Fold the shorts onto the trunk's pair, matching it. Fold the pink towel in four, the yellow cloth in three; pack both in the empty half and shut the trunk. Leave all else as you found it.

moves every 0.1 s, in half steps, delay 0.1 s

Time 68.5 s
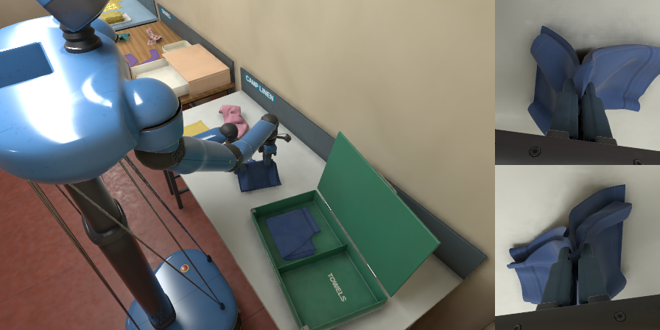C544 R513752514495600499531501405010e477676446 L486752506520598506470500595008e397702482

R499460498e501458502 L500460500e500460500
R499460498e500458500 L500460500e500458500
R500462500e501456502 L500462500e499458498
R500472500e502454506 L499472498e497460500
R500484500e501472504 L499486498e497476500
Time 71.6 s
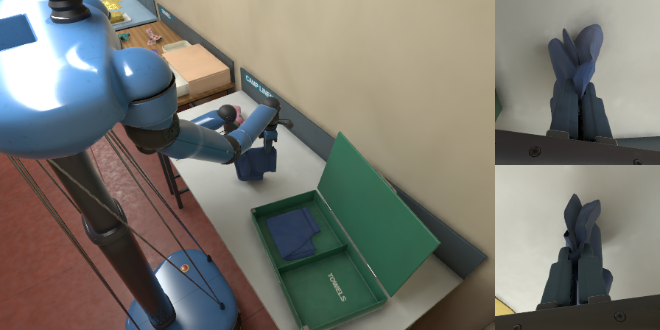C544 R514731512495600502522503402010e476668442 L486731506520598506478498598008e399690483

R505472486503514500500 L503470500504514502500
R506476485504514502500 L504476499504514502500
R507478482504516502500 L505478496506516501500
R506478481506518501500 L505476496506518501500
R505478476506518501500 L504478495506518501500
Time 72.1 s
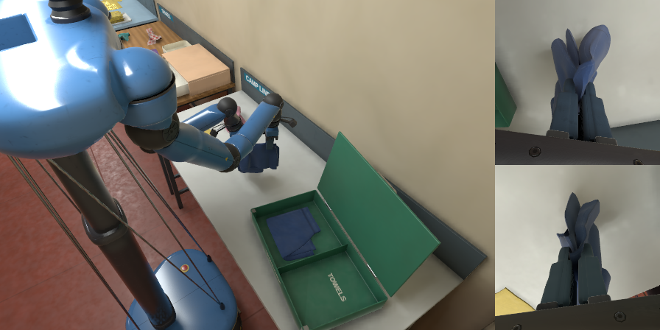C544 R515723508494600506508507401010e476671437 L487723505520598507492494600008e401689483

R505478476507518500500 L505478494507518500500
R504480475507518500500 L505478494510518500500
R505480474509520498500 L507480492510520500500
R507480472509520498500 L508480491509522498500
R507482470510522500500 L510480490510522497500
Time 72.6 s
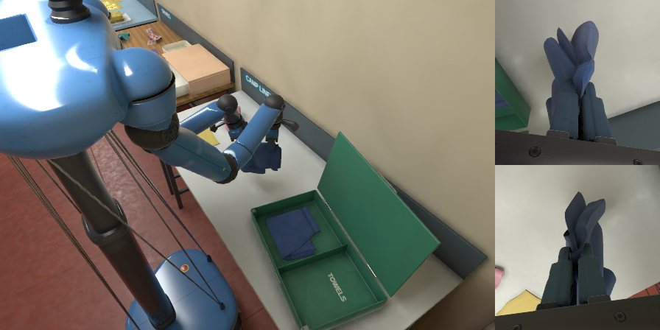C544 R517718501497599514490514401010e473677429 L489718504521597511510487599008e403689483

R507482467512522499500 L512482489512522499500
R506482465510522497500 L510484487512524499500
R507484462509524496500 L514484485510524497500
R508486461509524496500 L516484485509524496500
R509486463510524497500 L518486484509526496500
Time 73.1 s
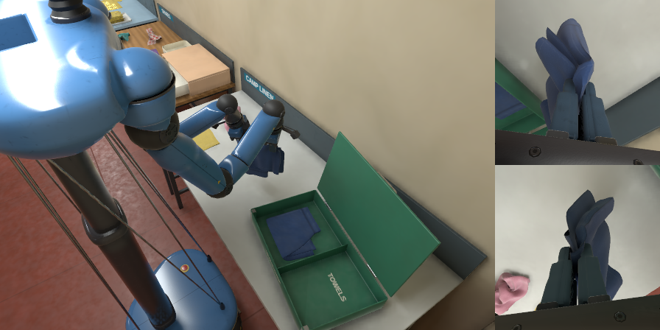C544 R519713492503597524470524408009e469682419 L492713501526595516531476592008e404689482

R511488462508526497500 L520486483509526496500
R513490460506526495500 L524488482508526497500
R515490456506526495500 L527488480506526495500
R517488452506528495500 L532490476506528495500
R519488448506528495500 L534490472506528495500
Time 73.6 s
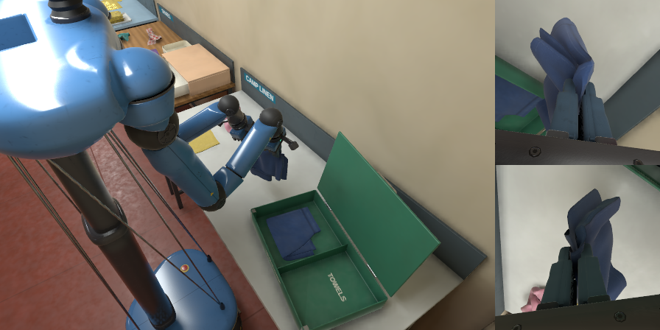C544 R523709479515594530447533422009e463687408 L500709495535593515553467578008e407688481

R520490447505528496500 L537490467506528495500
R521492444505530496500 L541490464505530496500
R524492442504530495500 L542490463504530495500
R524494442504526495500 L544492459504528495500
R524494442504524495500 L543494457504524495500
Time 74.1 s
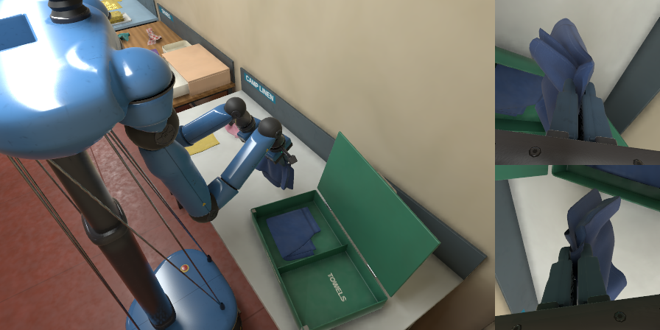C544 R528707466526592529431539439009e459689401 L510707487541591510570462561008e412687480

R523494445502524496500 L541492459502522496500
R523494448500522497500 L539494458502522496500
R523496450500518497500 L539496458502520496500
R522498453500516497500 L535498461502516499500
R523498455500514500500 L534498462500512500500
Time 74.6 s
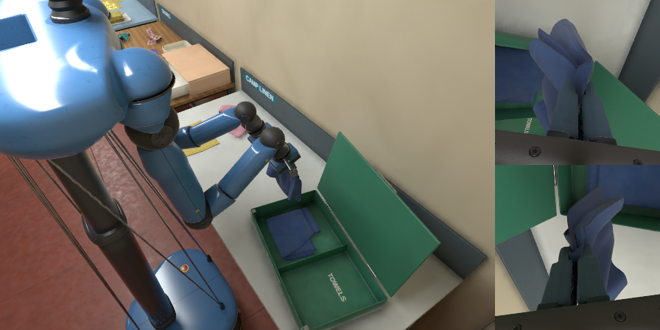C544 R535706451535590525421543455009e456690396 L521706475546589503580458544008e420684477

R524500459500510500500 L532498463499510498500
R524502462500508500500 L532500466499510498500
R522502463499508498500 L530502467500510500500
R523502465499508498500 L530504467500508500500
R525504466500508500500 L530504470500506500500
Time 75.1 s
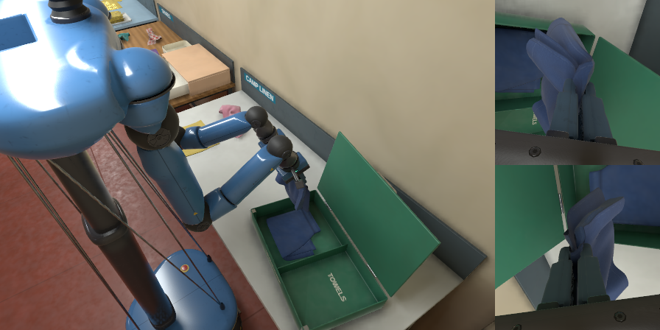C544 R541706439537590522417543464009e456690395 L530706465546589498584458535008e428680475

R525504466500508500500 L530504470500506500500
R523506468 L530504470500506500500
R524506469500504500500 L528504471500506500500
R524506469500506500500 L528504471
R524504472 L524506472499504498500
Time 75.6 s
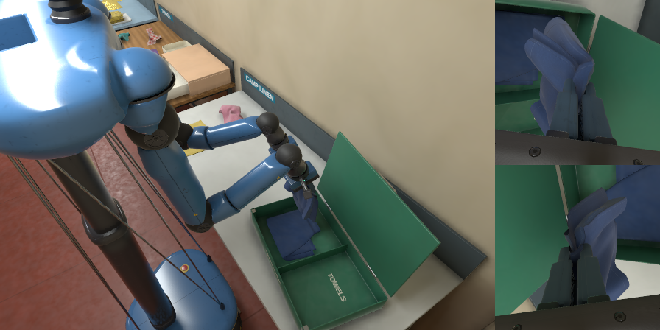C544 R548708430538590520415543469009e458690394 L539708457545589495586458531008e436675471

R514502482 L512502483
L504498495
hold
hold
hold
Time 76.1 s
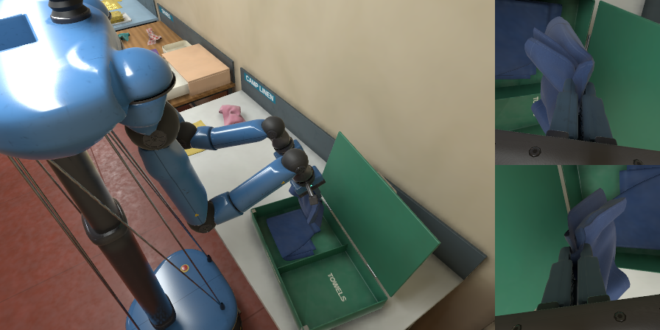C544 R552709426539590519415543470009e459690394 L543709452546589494586458529008e439673470

hold
L500500500
hold
hold
hold
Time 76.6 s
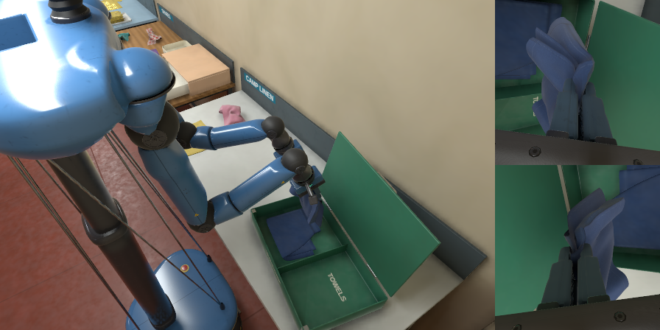C544 R552709426539590519415543470009e459690394 L542709453546589494586458529008e438673470

hold
hold
R510506500 L510506500
R521512502 L521512502
R524514502 L524514502
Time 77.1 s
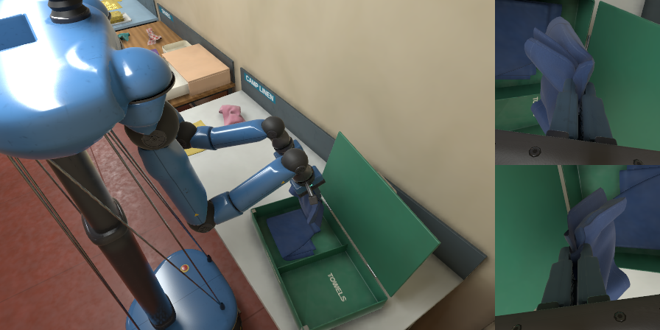C544 R552709426539590519415543470009e460689394 L543709453546589494586458529008e439673470

R524516502500502497500 L524514502502500499500
R523516500 L522516503
R522518499 L521518502502502499500
R520520500 L521518502
R520520500 L521520502
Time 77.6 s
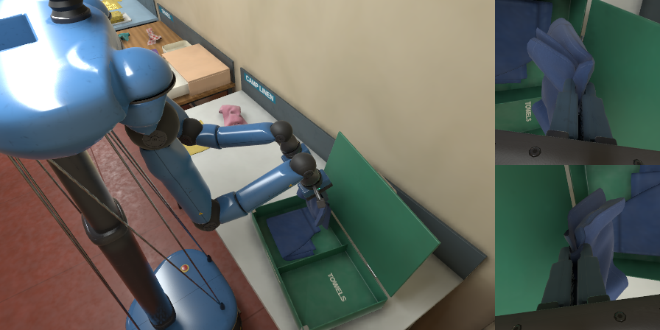C544 R559714427540590519415544471009e463689395 L550714453546589495586457529008e444669470

R521522502500500497500 L521522502500500497500
R520526500 L518526501
R516528501500500497500 L516528501
R513528500 L513530500500500497500
R507532500500502497500 L510530500
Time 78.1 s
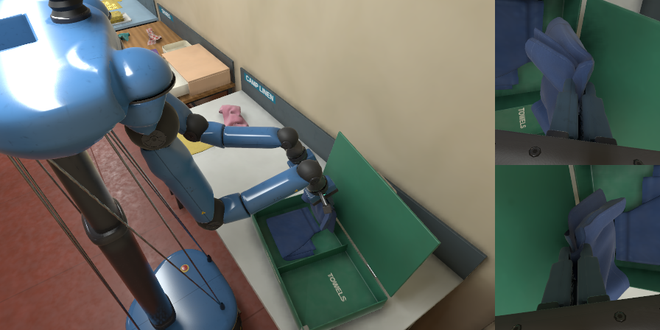C544 R565721427541589519416545471009e466688395 L556722454547588495585456528008e449664469

R504532499 L504532499500502497500
R502536499500500497500 L500536500
R499538498 L500538500500500497500
R496540498500500497500 L497538500502500496500
R496540498 L494540499
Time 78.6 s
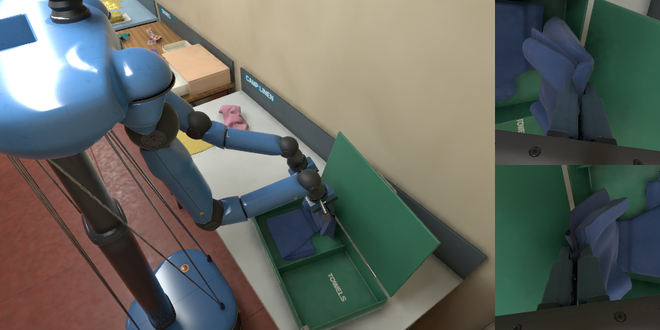C544 R566731427542589519416546471009e464689395 L557731454549587495584454528008e452661469

R490538497502500499500 L490540497
R486536495 L489536496
R484534495 L484534495
R482530493 L481530494
R480528493 L479528496
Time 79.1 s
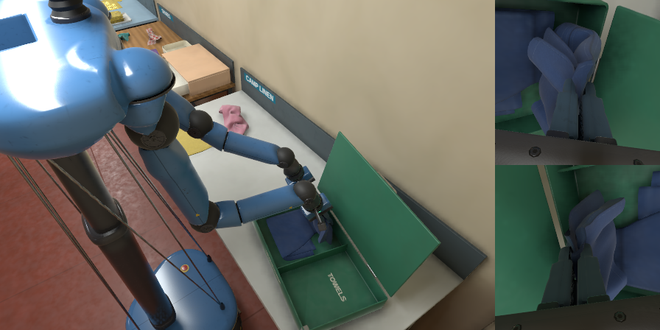C544 R563742426543588520417547472009e460689394 L555742453550587495584453527008e453660468

R480526493 L481524494
R481522494 L480524493
R480520493498500501500 L480522493500500503500
R480518493498500504500 L481518494
R480516493 L481516494500500503500
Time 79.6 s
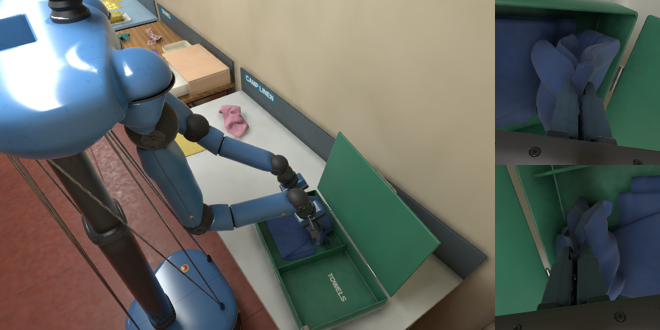C544 R558749424543588519417547471009e455690392 L549749451549587495584454528008e450663467

R480516493500500503500 L480516493498500504500
R480514493498500504500 L480514493498500504500
R480510493498500504500 L478512494500500503500
R482510493500500503500 L481510494500500503500
R489506496 L489506496500500503500
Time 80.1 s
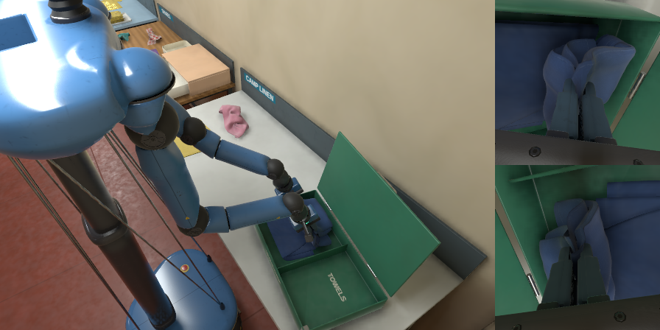C544 R552753422540590518415544471009e452690391 L544754449546588494586457528008e446667467

hold
hold
hold
R492502499500500503500 L492502499500500503500
R484506495499500506500 L482504496498500504500
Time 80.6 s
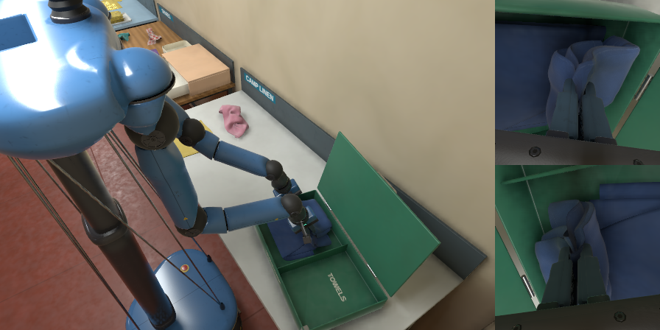C544 R551754422539590518415543471009e451690391 L542754448545589494586458529008e445668467

R477508492498500507500 L477508492498500504500
R476508491498500507500 L477508492498500507500
R473508490498500507500 L474510492497502510500
R473512490496500508500 L473510490497502510500
R470514490496500511500 L470514490497500510500
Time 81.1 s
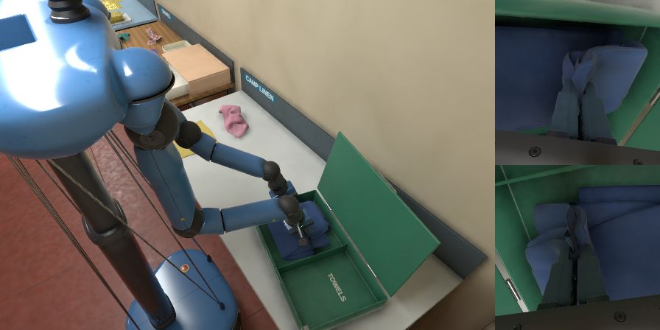C544 R545756420534593517412538470009e448691391 L536757447540591492589464529008e442670467

R469514489497500512500 L469514489497500510500
R470514490496500511500 L469514489496500511500
R470514490496500511500 L470514490496500511500
R473512490496500511500 L474512492496500511500
R476512491497500510500 L477512492497500510500
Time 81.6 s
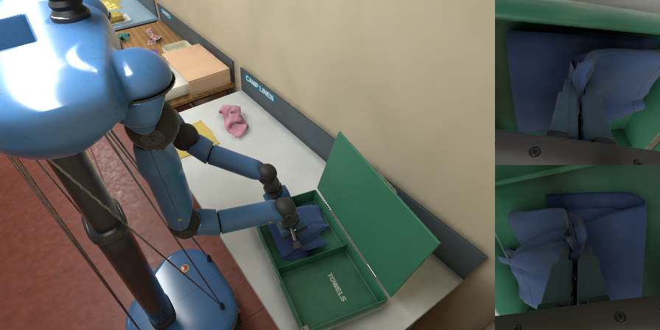C544 R537760417525596513409528469009e446691390 L528761444531594489591473530008e439672467

R480512493497500510500 L481512494497500510500
R484510495497500510500 L481510494497500510500
R490504497
L497500500
hold
